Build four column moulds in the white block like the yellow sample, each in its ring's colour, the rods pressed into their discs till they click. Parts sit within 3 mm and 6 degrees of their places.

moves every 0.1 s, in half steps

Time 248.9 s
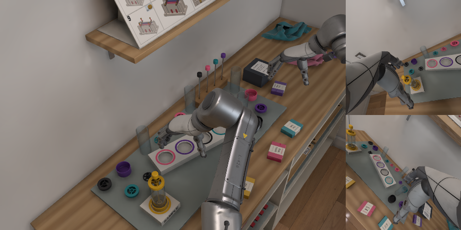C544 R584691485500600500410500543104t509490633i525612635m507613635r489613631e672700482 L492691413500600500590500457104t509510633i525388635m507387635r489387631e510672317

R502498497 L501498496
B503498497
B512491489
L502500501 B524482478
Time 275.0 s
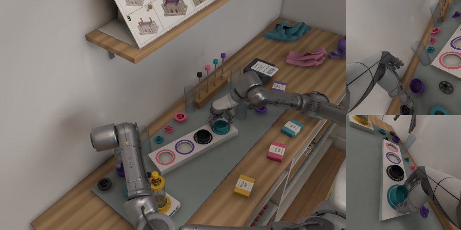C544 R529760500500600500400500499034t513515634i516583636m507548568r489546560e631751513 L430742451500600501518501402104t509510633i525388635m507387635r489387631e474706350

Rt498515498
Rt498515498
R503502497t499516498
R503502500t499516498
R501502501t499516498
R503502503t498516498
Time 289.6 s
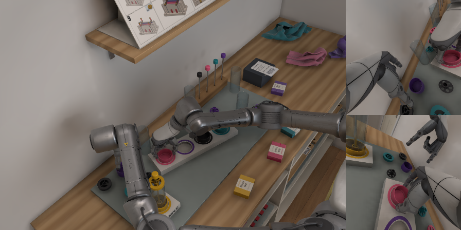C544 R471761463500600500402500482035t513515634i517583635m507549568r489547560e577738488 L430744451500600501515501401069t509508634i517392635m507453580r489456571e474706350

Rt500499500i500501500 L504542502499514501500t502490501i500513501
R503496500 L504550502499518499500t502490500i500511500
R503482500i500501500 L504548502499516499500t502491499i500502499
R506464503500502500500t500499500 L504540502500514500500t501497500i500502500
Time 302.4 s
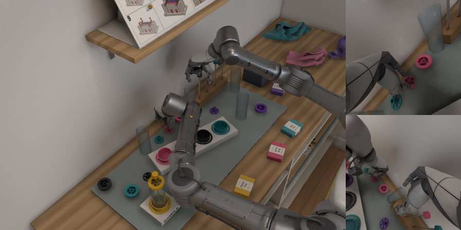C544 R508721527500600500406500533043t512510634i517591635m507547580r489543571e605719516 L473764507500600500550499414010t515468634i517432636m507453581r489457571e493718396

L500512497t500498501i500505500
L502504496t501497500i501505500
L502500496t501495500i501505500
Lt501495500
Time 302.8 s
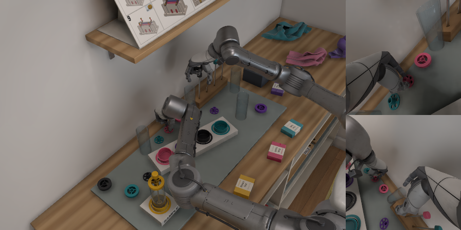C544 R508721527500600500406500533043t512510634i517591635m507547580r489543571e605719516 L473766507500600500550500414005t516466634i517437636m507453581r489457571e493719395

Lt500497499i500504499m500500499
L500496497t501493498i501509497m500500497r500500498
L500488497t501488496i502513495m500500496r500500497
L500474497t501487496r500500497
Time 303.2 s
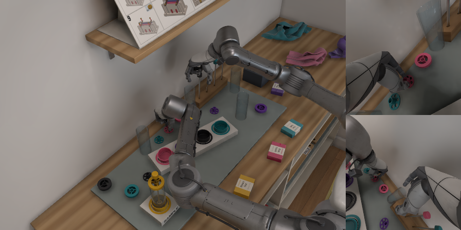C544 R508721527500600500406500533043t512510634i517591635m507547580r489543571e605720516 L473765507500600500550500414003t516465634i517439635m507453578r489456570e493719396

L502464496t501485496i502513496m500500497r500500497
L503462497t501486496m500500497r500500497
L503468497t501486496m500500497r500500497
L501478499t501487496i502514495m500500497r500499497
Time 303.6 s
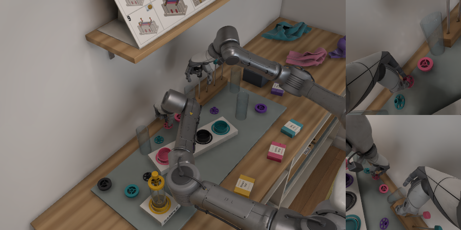C544 R508721527500600500406500533043t512510634i517591635m507547580r489543571e605719516 L473758507500600500550500414003t516464634i517438636m507453574r489456566e492715396

L500488497t501487496m500500497r500499497
Lt501487496m500500497r500499497
Lt501486496m500500497r500499497
Lt501486496m500500497
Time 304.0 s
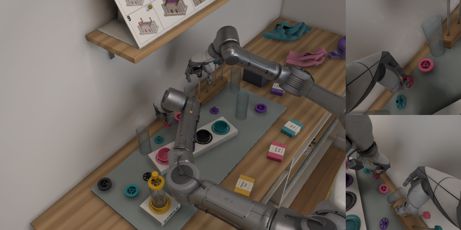C544 R508721527500600500406500533043t512510634i517591635m507547580r489543571e605719516 L473757507500600500550500414003t516464634i517439636m507452571r489455562e492715396

L502494496t501486496m500499497r500499498
L502478493t501486496r500499499
L500460489t501486496e496476498
L499446470t501486496r500499500e483470480
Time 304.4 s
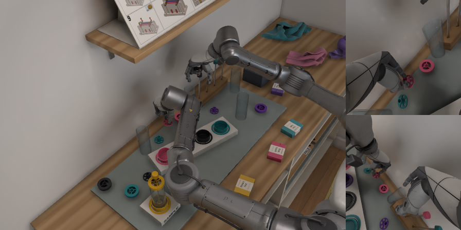C544 R508721527500600500406500533043t512510634i517591635m507547580r489543571e605719516 L473753506500600500550500414003t516465634i517439636m507451568r489454560e491712395

L498438446t501486496
L496444421t501486496
L494458401500500500500t501486496
L494474390t501486496
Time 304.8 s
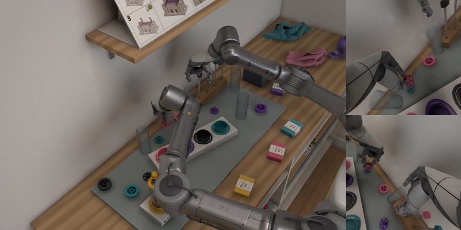C544 R508721527500600500406500533043t512510634i517591635m507547580r489543571e605719516 L472742491499600500550501414003t516465634i517439636m507451568r489453560e483708380

L494488390t501486496
L494506395t501486496e471504406
L495522408t501486496
L499540432t501486496
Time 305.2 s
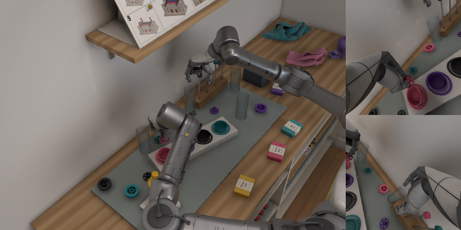C544 R508721527500600500406500533043t512510634i517591635m507547580r489543571e605720516 L471743469499600501550501414003t516465634i517439636m507451568r489453560e476710359

L499548459t501486496
L500542480t501486496
L502530493t501486496
L503516497t501486496
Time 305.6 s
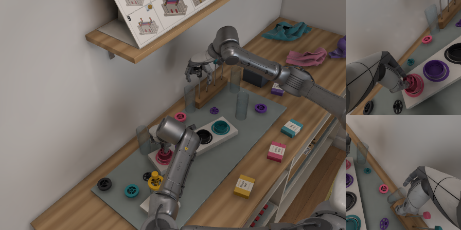C544 R508721527500600500406500533043t512510634i517591635m507547580r489543571e605720516 L470752464500600500550500414003t516465634i517439636m507451568r489453560e476715353

L501506499t501486496
Lt501486496
Lt501486496
Lt501486496
Lt501486496
Lt501486496
L503504497t501486496
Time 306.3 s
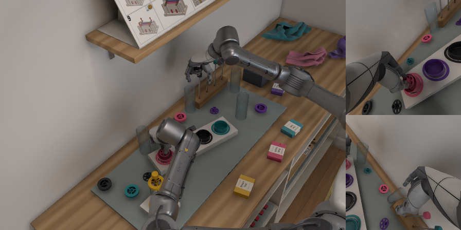C544 R508721527500600500406500533043t512510634i517591635m507547580r489543571e605720516 L470753464500600500550500414003t516465634i517439636m507451568r489453560e476716353

L503510497t501486496
L501516499t501486496
L501520499t501486496
L501526499t501486496
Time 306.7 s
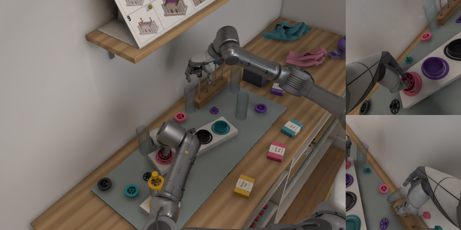C544 R508721527500600500406500533043t512510634i517591635m507547580r489543571e605720516 L470756464500600500550500414003t516465634i517439636m507451568r489453560e476718353

L501528499t501486496
L501520499t501486496
L501512499t500486496
Lt500486496i502513495
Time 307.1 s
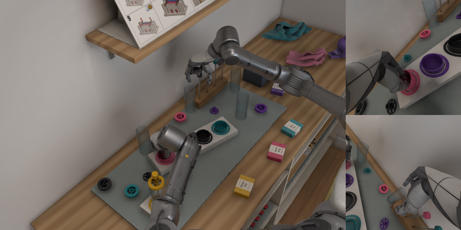C544 R508721527500600500406500533043t512510634i517591635m507547580r489543571e605720516 L470760464500600500550500414003t516465635i517439636m507451568r489453560e476720353

Lt500486496
Lt500486496
L503504500t501486496
L503502500t501486496
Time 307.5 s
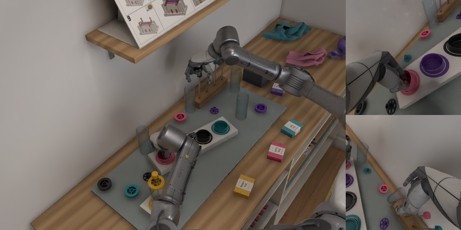C544 R508721527500600500406500533043t512510634i517591635m507547580r489543571e605720516 L470760464500600500550500414003t516465635i517439635m507451568r489453560e476721353

L503490500t501486496i502512496
L503474500t501486496
L501464499t501486496
L503462497t500486495i502513495
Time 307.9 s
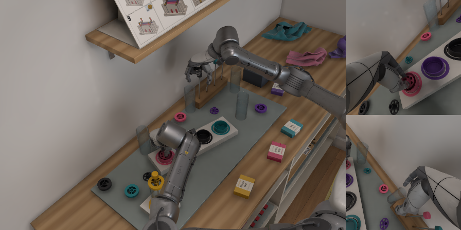C544 R508721527500600500406500533043t512510634i517591635m507547580r489543571e605720516 L470756464500600500550500414003t516465635i517439636m507451568r489453560e476718353

R503498497 L503472497t500486495
L501484499t500486496
L501494499t500486496
Lt500486496
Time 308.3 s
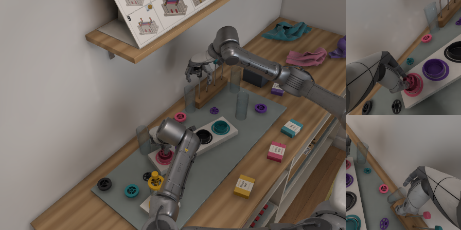C544 R508721527500600500406500533043t512510634i517591635m507547580r489543571e605720516 L470753464500600500550500414003t516465634i517439635m507451568r489453560e476716353

Lt501486496
Lt501486496
L501498499t501486496
L500502497t501486496
L500508497t501486496
L500516497t501486496
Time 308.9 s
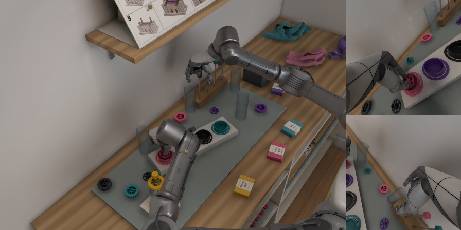C544 R508721527500600500406500533043t512510634i517591635m507547580r489543571e605720516 L470754463500600500550500414003t516465634i517439635m507451568r489453560e476717353

L501522499t501486496
L501526499t501486496e503512500
L501528499t501486496
L503522497t501486496
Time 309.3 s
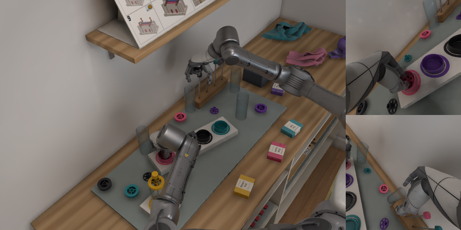C544 R508721527500600500406500533043t512510634i517591635m507547580r489543571e605719516 L470760463500600500550500414003t516465634i517439635m507451568r489453560e476719352

L503512497t501486496
L501502499t501486496
Lt501486496
Lt501486496
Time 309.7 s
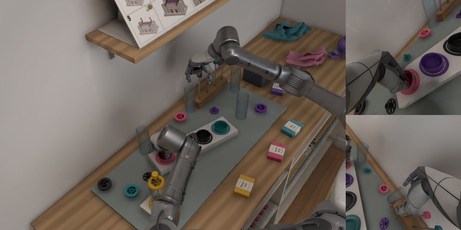C544 R508721527500600500406500533043t512510634i517591635m507547580r489543571e605720516 L470761463500600500550500414003t516465634i517439635m507451568r489453560e476720352

Lt500486496
L500500497t501489497i502509497
Lt500496499i500503499
L500502497t500501500i500499500
hold
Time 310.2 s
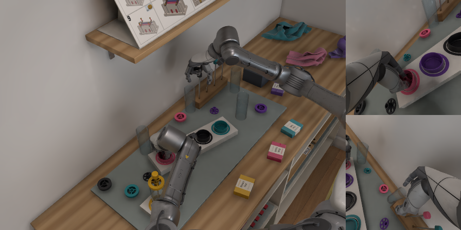C544 R508721527500600500406500533043t512510634i517591635m507547580r489543571e605720516 L470761463500600500550500414005t516465634i517438636m507451568r489453560e476721352

L501498499t500501500
L501486499t500502500i500500499
L501472499t499504500i499497500
L501466499t499505500i499496500
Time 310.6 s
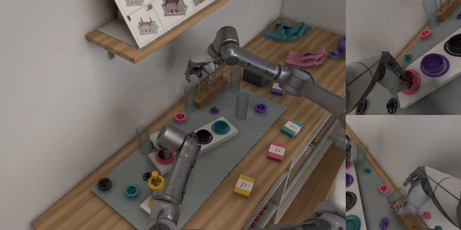C544 R508721527500600500406500533043t512510634i517591635m507547580r489543571e605720516 L470759463500600500550500414007t516468634i517437635m507451568r489453560e476719352

L504468499t499503500m500500501r500501501
L504480499t500499500i500497500m500501505r500502505
L501492499t501497500m500501504r500503507
Lm500501507r500502507
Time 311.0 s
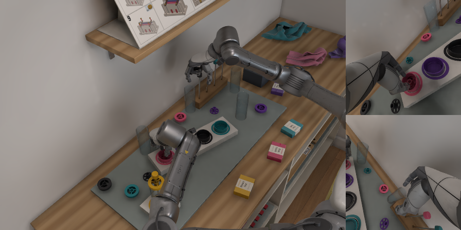C544 R508721527500600500406500533043t512510634i517591635m507547580r489543571e605720516 L470755463500600500550500414010t515469634i517432636m507452572r489455565e476717353

Lr500501506
L500496497500498500500t500501500i500498500m499499504
L492488489500486500500t499504500i499496500m499500502
L483480480500474500500m500500502r500500501
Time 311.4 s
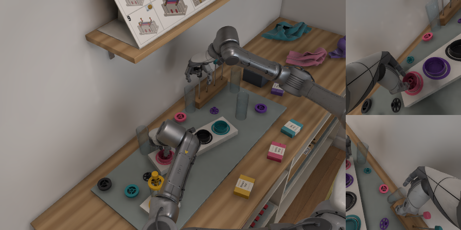C544 R508721527500600500406500533043t512510634i517591635m507547580r489543571e605720516 L469754462500600500554500416012t515469634i517430636m507452577r489457571e476717352

L477486470501468501500m500500502
L471494464500466500500i500499500m500500502
L468502461500464500500m500500502
L468506461500464500500e499500487
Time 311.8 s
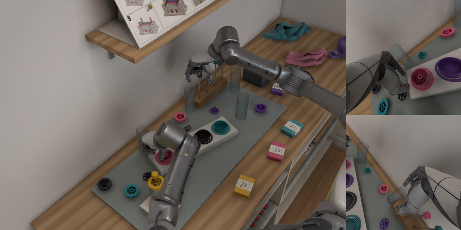C544 R508721527500600500406500533043t512510634i517591635m507547580r489543571e605720516 L463752455500600501573500432015t515472634i516428636m507453579r489457571e475717349

L470510460499464501500
L470510463499464501500
L472516465500464500500
L475520468500466500500
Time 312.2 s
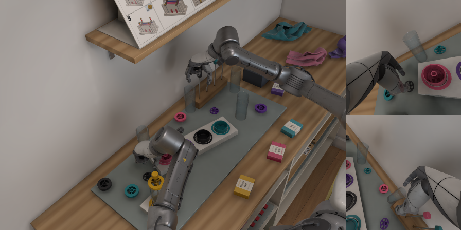C544 R508721527500600500406500533043t512510634i517591635m507547580r489543571e605720516 L456755447500600501589500454015t515472634i516427636m507453580r489457571e475718346

L485524478499476501500
L493524490499486501500
L500514497
L501506499500498500500
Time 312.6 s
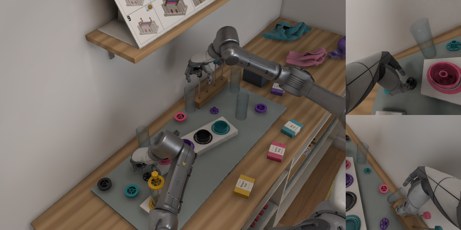C544 R508721527500600500406500533043t512510634i517591635m507547580r489543571e605720516 L454760445500600500594500466015t515472634i516427636m507453580r489457571e476721346

hold
hold
hold
L503508497t501496500i500504500
L504518496t501494500i500506500
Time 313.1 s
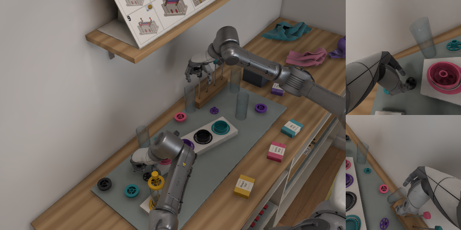C544 R508721527500600500406500533043t512510634i517591635m507547580r489543571e605720516 L454761444500600500594500466014t515471634i516428636m507453580r489457571e476721346

L503522497i500506500
L501518499t501495500i501506500
L503512500t501496500i501506500
L503506500t501496500i501506500
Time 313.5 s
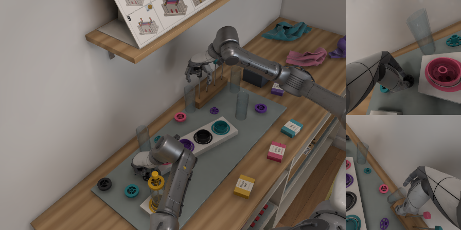C544 R508721527500600500406500533043t512510634i517591635m507547580r489543571e605720516 L454766444500600500594500466004t516465634i517435636m507453580r489457571e476724346

Lt500499500i500503499
Lt501494498i501508497m500500499r500500499
Lt501489496i502512495m500500496r500500497
L501498499t501487495i502513495
L501486499t501487496m500500497r500500497
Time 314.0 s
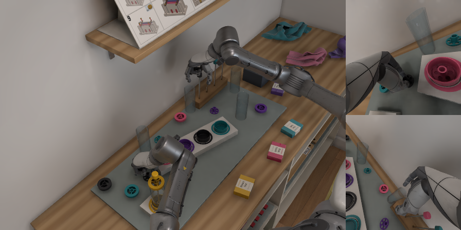C544 R508721527500600500406500533043t512510634i517591635m507547580r489543571e605720516 L454766444500600500594500466002t516464634i517438635m507452577r489456569e476724346

L501474499t501487496i502512496m500500497r500500497
L501464499t501487496m500500497r500500497e496478507
L501462499t501487496m500500497r500500497
L501468499t501487496m500500497r500499497
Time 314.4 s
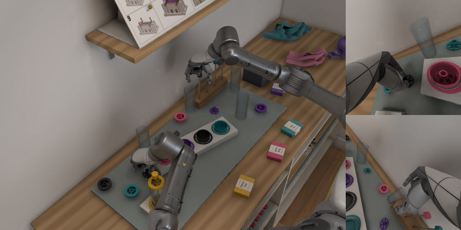C544 R508721527500600500406500533043t512510634i517591635m507547580r489543571e605720516 L454760444500600500594500466002t516464634i518438635m507452573r489456565e476720346

L503478500t501487496m500500497r500499497
L503486500t501487496m500500497r500499497
Lt501487496m500500497r500499498
Lt501487496m500499497r500499498
